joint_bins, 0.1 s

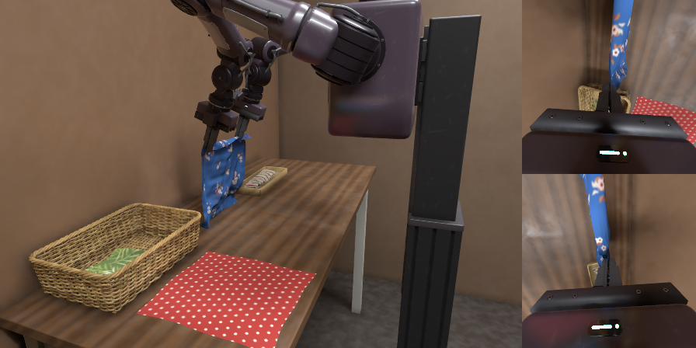R joints 114 49 -115 118 -69 -9 67, 498 -190 256, 36 0 -93, 93 0 36, 2. L joints 117 12 -116 105 -65 -1 91, 497 15 257, 36 1 -93, -93 0 -36, 2. Torso joints 783. Base. Camera -73 930 489, 39 -88 -29, -92 -40 -3

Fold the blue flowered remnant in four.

128 129 125 133 128 128 131 7 127 128 127 132 129 128 132 6 128 128 128 128
